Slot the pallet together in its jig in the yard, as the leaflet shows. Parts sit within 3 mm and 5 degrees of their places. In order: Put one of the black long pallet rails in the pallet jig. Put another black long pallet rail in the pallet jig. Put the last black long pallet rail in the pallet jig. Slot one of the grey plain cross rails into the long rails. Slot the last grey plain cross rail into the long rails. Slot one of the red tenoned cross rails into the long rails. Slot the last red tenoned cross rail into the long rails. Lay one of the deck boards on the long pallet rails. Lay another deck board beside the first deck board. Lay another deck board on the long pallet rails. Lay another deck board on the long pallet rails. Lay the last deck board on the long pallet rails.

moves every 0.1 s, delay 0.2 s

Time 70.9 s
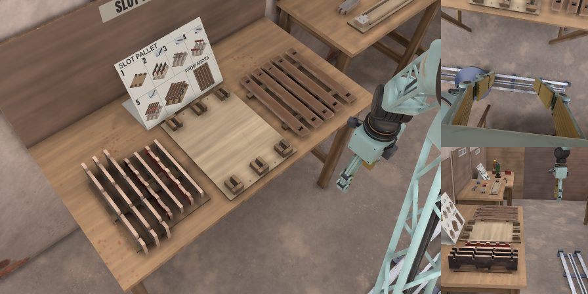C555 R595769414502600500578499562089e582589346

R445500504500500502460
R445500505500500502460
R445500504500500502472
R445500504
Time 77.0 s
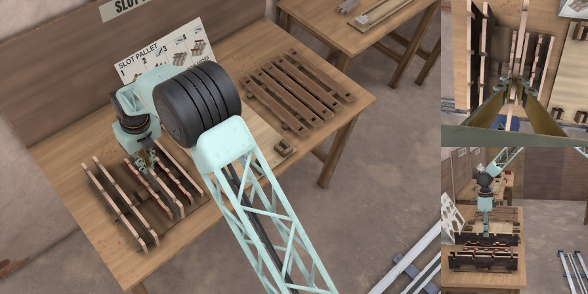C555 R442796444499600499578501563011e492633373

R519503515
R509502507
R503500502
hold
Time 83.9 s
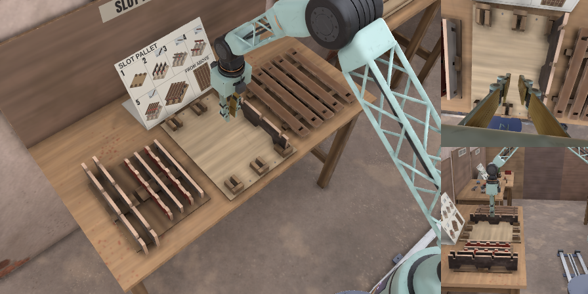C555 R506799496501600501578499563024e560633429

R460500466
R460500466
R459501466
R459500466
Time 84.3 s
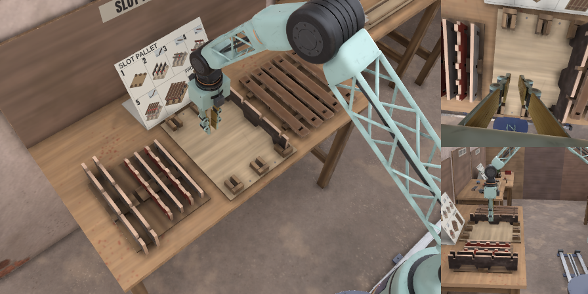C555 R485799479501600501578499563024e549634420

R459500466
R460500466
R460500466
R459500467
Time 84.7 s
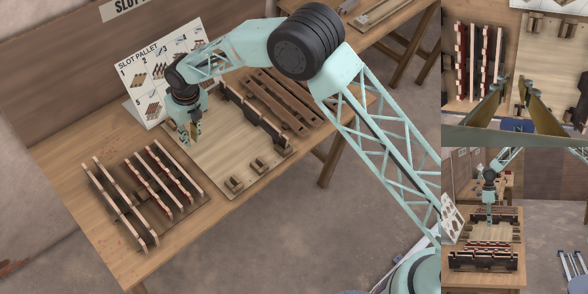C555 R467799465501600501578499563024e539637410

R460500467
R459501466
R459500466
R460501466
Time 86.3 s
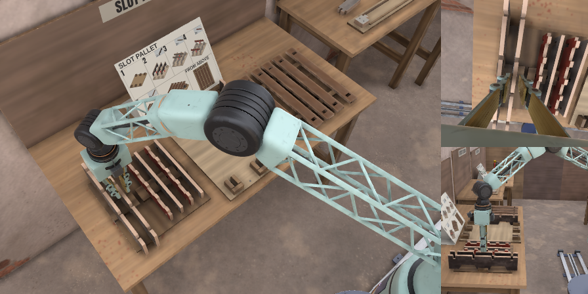C555 R415805423500600501578499563024e509660384

R501520500
R500524500499500500500
R500519500
R500510500
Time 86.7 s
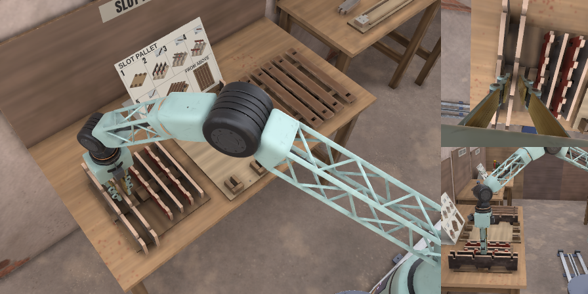C555 R416813423500600500578500563024e507664385

R500504500
hold
R500499500500500500476
hold
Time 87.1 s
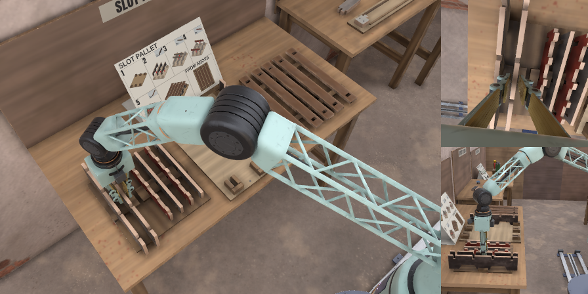C555 R416814424500600500578500563024e507666385

hold
hold
hold
hold
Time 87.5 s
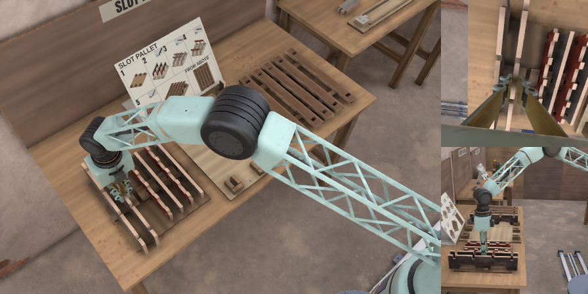C555 R416815423500600500578500563011e507666385

R500499500
R500491500
R501480501
R506468505
R512464510
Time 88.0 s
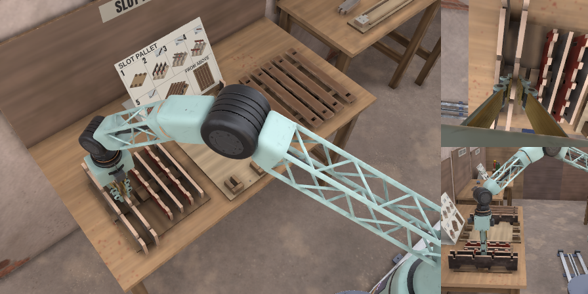C555 R416811424500600500578500563011e508663385

R523469519
R532479528
R539490533
R541495534
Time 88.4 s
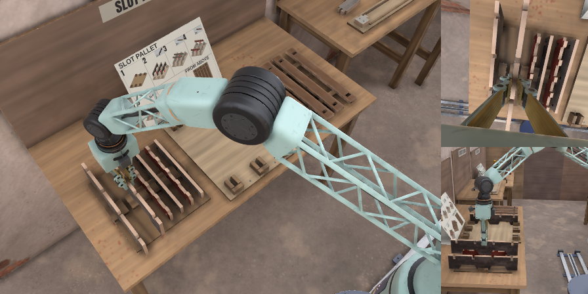C555 R425799431499600500578500563011e516651388

R541498534
R541499534
R541499534
R541499534
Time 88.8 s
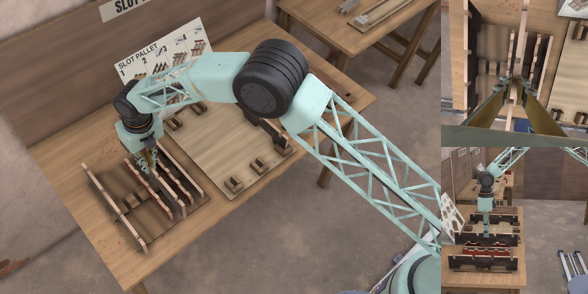C555 R443797446499600499578501563011e526643397

R542499534
R541499534
R541499534
R541500534
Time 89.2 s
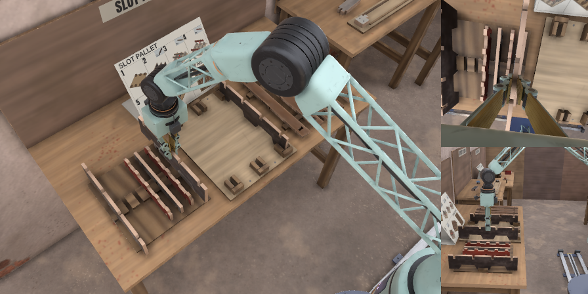C555 R464797462499600499578501563011e536638407

R541499534
R541499534
R541500534
R541502534
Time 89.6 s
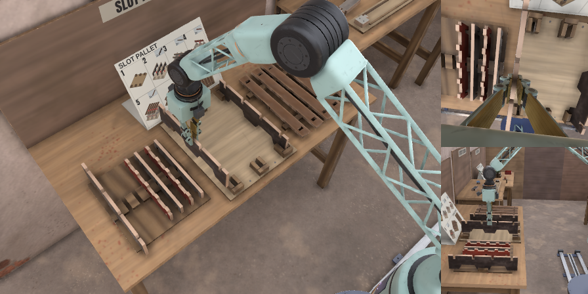C555 R480797475499600499578501563011e546635416

R541503534
R540504534
R538506532
R534509528
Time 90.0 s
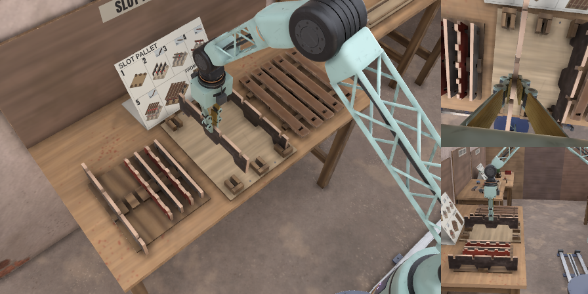C555 R500799491499600499578501563011e556634426

R523513519
R512513510
R504508503
hold
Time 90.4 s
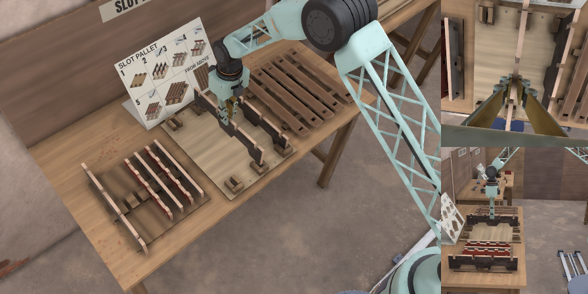C555 R509804498499600499578501563011e561637433

hold
hold
R499506500
R499512500
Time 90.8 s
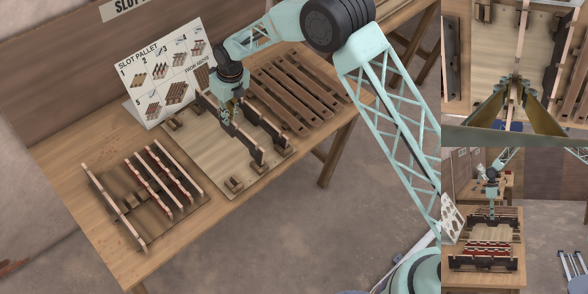C555 R509805498500600500578500563011e561637432

R499515500
R500513499
R500511499501500501500
R500511499
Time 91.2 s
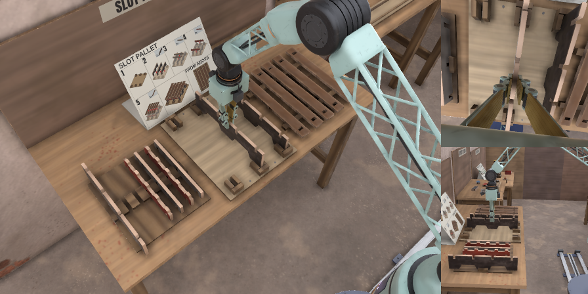C555 R509811498500600500578500563011e559641434

R500506500
hold
hold
hold
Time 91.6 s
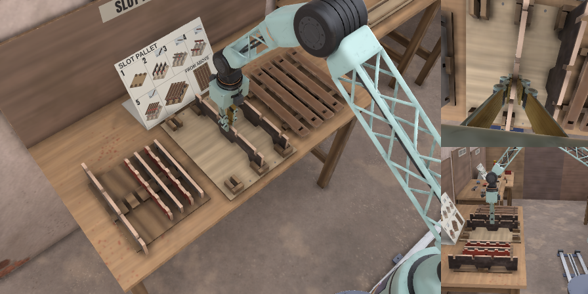C555 R508814498500600500578500563011e559643435

R500501500500500500512
hold
hold
R500501500
hold
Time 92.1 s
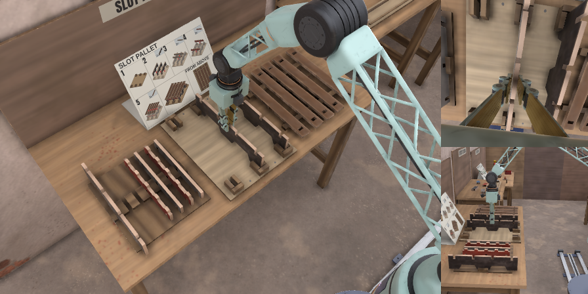C555 R509814498500600500578500563024e559643435

hold
R500493500
R500482500
R498471498
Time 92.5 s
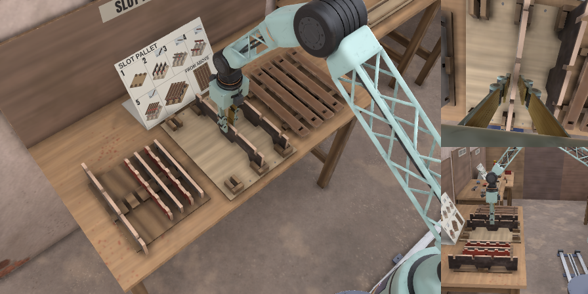C555 R508813498500600500578500563024e559642435

R494467495
R484472487
R471481476
R461491469
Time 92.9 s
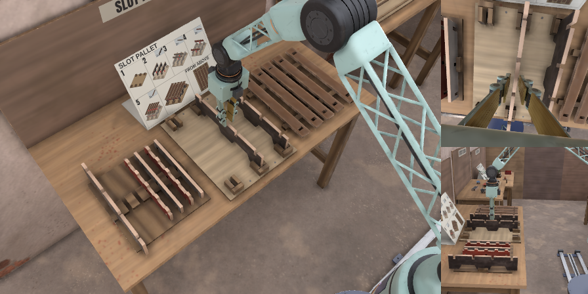C555 R504799494499600500578500563024e560634429

R459497466
R459499466
R459500466
R459501465
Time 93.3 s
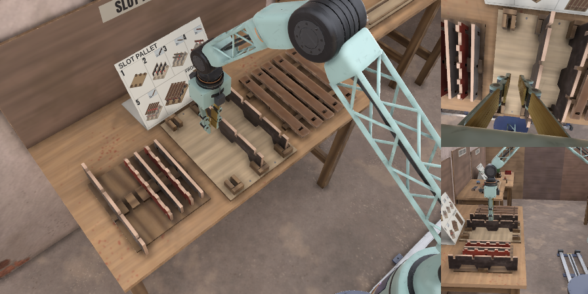C555 R486797480500600501578499562024e550634420

R459501465
R459500466
R458499466
R459500466
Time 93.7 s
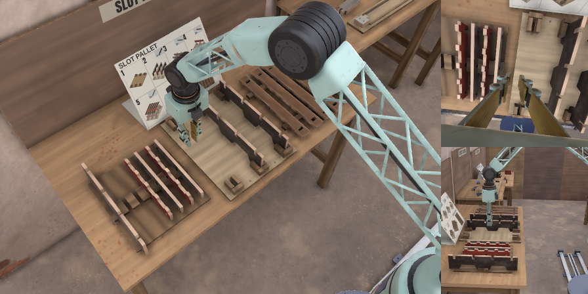C555 R467797465501600501578499563024e539637410

R460501466
R459501466
R458500466
R458500466
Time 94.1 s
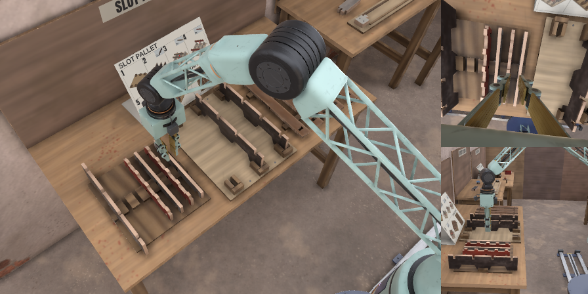C555 R449798450501600500578499563024e529641401

R460501466
R460501466
R459500465
R458502465
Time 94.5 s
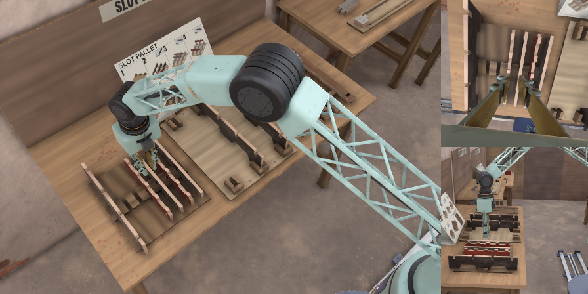C555 R431797436501600500578499563024e520648392

R459504466
R460507467
R462510470
R471514477
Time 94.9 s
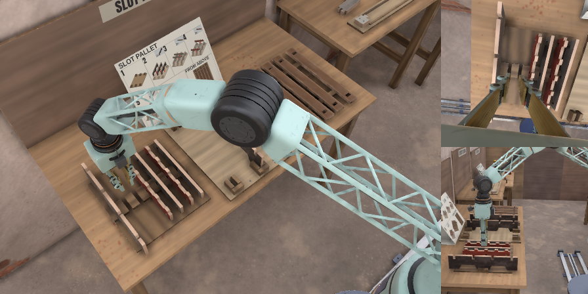C555 R413800421501600500578499563024e510658383

R484516486
R494514495
hold
hold
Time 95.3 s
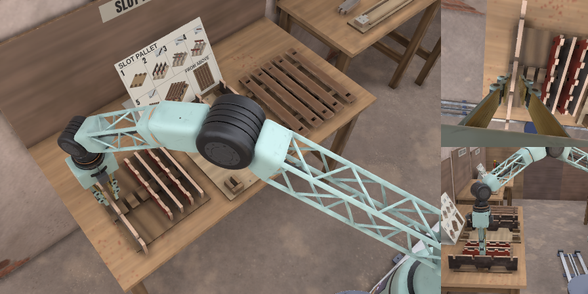C555 R407805416501600500578499563024e504667379

R500499501
hold
R500506500
R500515500
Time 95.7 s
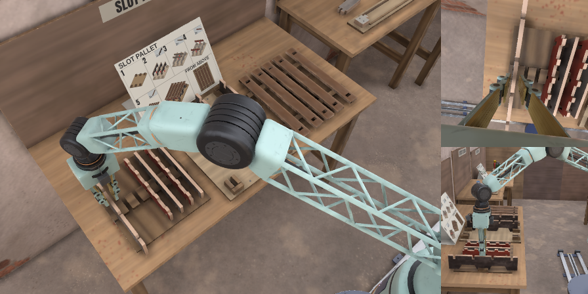C555 R406805416500600500578500563024e504666379

R500521500
R500521500
R500514500
hold
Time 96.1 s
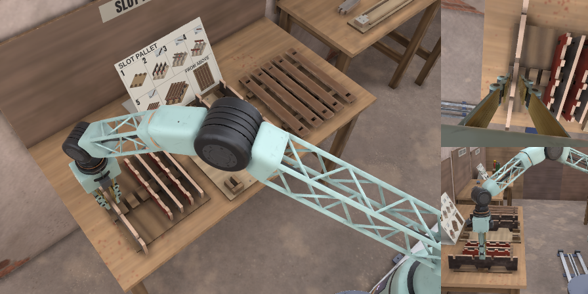C555 R407814416500600500578500563024e503670380

R500501500
R500499500500500500476
hold
hold
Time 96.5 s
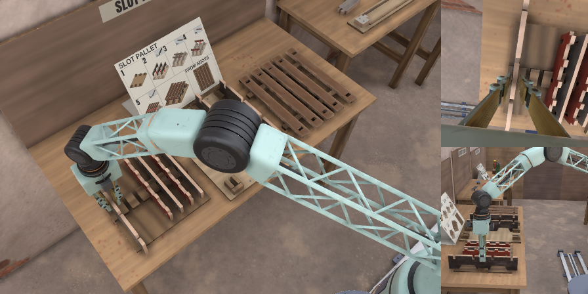C555 R407814416500600500578500563024e502672380

hold
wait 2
R500497500
R500489500
R501479501
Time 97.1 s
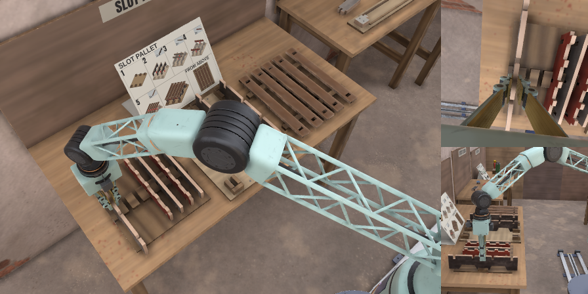C555 R406815416500600500578500563011e502672380

R507470505
R515466512
R527470522
R536479530
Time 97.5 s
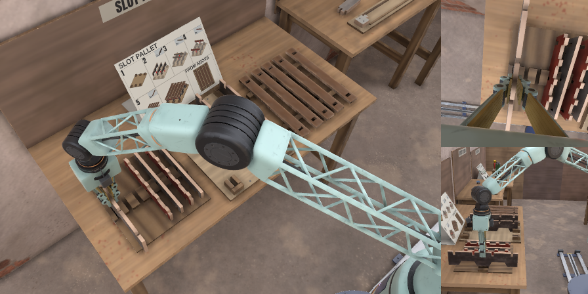C555 R408806418500600500578500563011e507662381

R540490533
R542494534
R541497535
R541499535
